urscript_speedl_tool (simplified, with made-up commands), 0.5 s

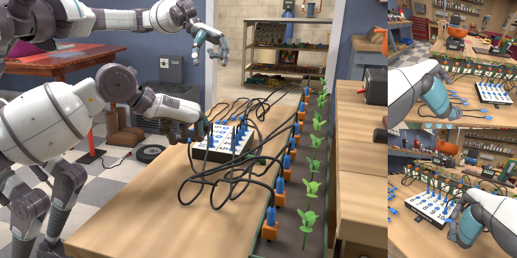R -9 349 790, 21 92 33, 98 -17 -13, 0, tips 24 42 133, 28 68 136, 9 56 78. L 58 217 1207, -6 76 -64, -100 0 9, 50, tips 21 -9 153, 21 -106 154, 8 -54 93. Base. Camera 409, 0 37 93, 100 0 0

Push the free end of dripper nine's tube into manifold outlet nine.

right: speedl(in_tool([0.040, 0.028, -0.014, -0.10, -0.57, -0.39]), a=5)
right: rq_move(255)
right: set_thumb([0.000, 0.003, -0.001])
right: set_index([0.000, 0.000, 0.000])
right: set_middle([0.000, 0.000, 0.000])
left: speedl(in_tool([0.000, 0.000, 0.000, 0.00, 0.00, 0.00]), a=5)
left: rq_move(148)
left: set_thumb([0.000, 0.000, 0.000])
left: set_index([0.000, 0.000, 0.000])
left: set_middle([0.000, 0.000, 0.000])
set_base([0.000, 0.000, 0.000])
